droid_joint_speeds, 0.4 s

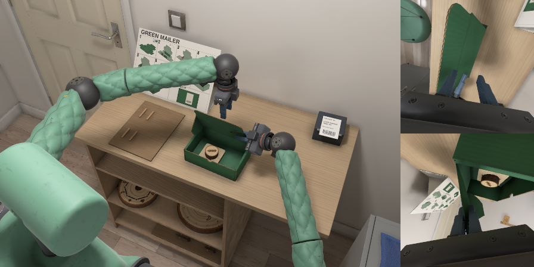R joints 38 34 -34 97 92 -60 -77, 849 -108 1028, 24 87 -43, -88 1 -47, 8. L joints 83 19 -78 85 83 -97 -26, 855 -49 1134, 0 -4 -100, 100 0 0, 43. Torso joints 778. Base. Camera -116 -422 2172, 60 30 -75, 43 -90 -2

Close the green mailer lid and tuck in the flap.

[-0.05, 0.00, 0.02, 0.04, -0.04, 0.07, -0.10, 1.00, -0.06, 0.01, -0.04, 0.20, -0.05, -0.02, 0.19, 0.61, 0.001, 0.000, 0.000, -0.003]
